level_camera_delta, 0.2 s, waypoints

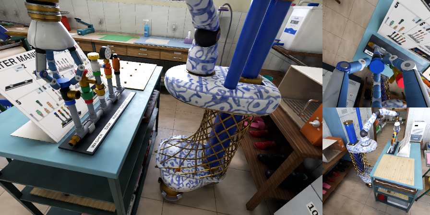R -263 194 379, -7 100 -2, 18 3 98, 34, tips 0 -24 146, 24 11 146, -20 14 145. Base. Camera 1235, 3 58 82, 100 -6 0

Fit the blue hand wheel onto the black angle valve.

R500493500500500500502t500499500i501501500m499501500 B500500500
